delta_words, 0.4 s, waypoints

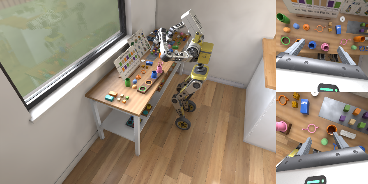R 317 1003 2003, -38 92 -8, -11 4 99, 73. L 158 855 1664, -31 93 22, 57 0 82, 110. Base. Camera 1196, -1 66 75, 100 2 0

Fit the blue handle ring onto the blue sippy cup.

R left 1 near 1 tipaway 0 L near 1 tipaway 0 B500500484
